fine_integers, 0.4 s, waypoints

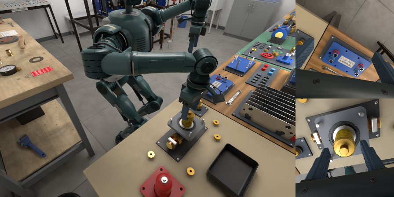R 485 -358 938, 0 1 -100, -34 -94 -1, 57. L 395 10 1022, 0 0 -100, 0 100 0, 110. Base. Camera 507 -779 1354, -31 67 -67, 90 43 1
48546,-35753,93795,-30874,5467,-20,5681,39526,968,102191,-34,31413,-14,11000,0,0,0

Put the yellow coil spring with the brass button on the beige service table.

48573,-35746,90351,-30871,5468,-43,5682,39527,970,102190,-33,31414,-13,11000,0,0,0
